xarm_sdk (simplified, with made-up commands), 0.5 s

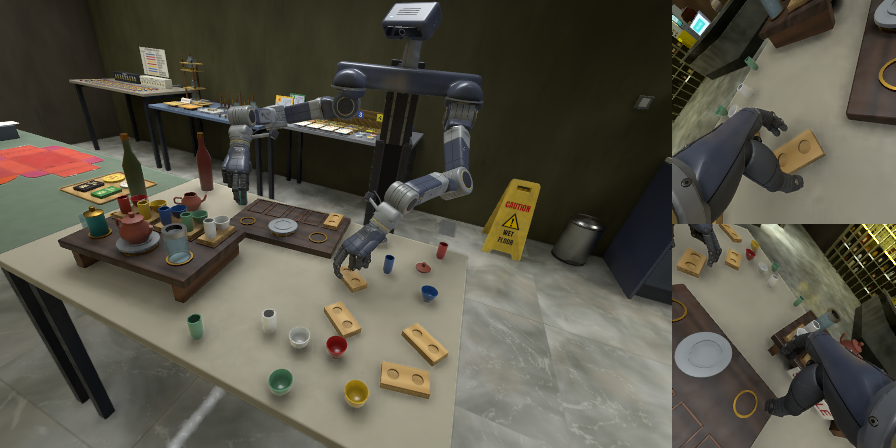R 477 -467 152, 0 0 -100, 98 20 0, 74, tips 15 2 125, 24 91 125, 6 91 125, -10 40 66, -21 39 59. L 625 -91 42, 0 0 -100, -62 79 0, 74, tips 15 -2 124, 24 -91 125, 6 -91 126, -10 -40 66, -22 -39 59. Base. Camera 1304 -78 560, -87 -9 -49, -15 98 9
right.set_servo_cartesian([476.7, -466.9, 151.7, -179.7, -0.1, 101.8])
right.set_gripper_position(655)
right.move_thumb(14.6, 2.4, 124.5)
right.move_index(24.0, 91.2, 125.5)
right.move_middle(6.0, 91.4, 125.1)
right.move_ring(-10.1, 40.2, 66.1)
right.move_little(-21.5, 39.1, 59.4)
left.set_servo_cartesian([625.3, -91.4, 42.1, 179.9, -0.1, -141.9])
left.set_gripper_position(653)
left.move_thumb(14.9, -2.2, 124.5)
left.move_index(23.9, -91.0, 125.5)
left.move_middle(5.9, -90.9, 125.7)
left.move_ring(-10.0, -40.3, 65.7)
left.move_little(-21.8, -39.0, 59.2)
base.move(0.0, 0.0, 0.0)

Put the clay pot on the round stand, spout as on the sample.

right.set_servo_cartesian([476.7, -466.5, 151.7, -179.7, -0.1, 101.8])
right.set_gripper_position(659)
right.move_thumb(14.8, 2.0, 124.5)
right.move_index(24.0, 91.4, 125.5)
right.move_middle(6.0, 91.6, 125.1)
right.move_ring(-10.3, 39.7, 66.5)
right.move_little(-21.3, 39.1, 59.5)
left.set_servo_cartesian([626.1, -92.1, 21.2, 181.0, -0.2, -141.9])
left.set_gripper_position(420)
left.move_thumb(14.9, -16.1, 124.5)
left.move_index(23.9, -76.9, 125.5)
left.move_middle(5.9, -76.0, 125.7)
left.move_ring(-10.1, -40.3, 65.6)
left.move_little(-21.5, -38.9, 59.3)
base.move(0.0, 0.2, 0.0)
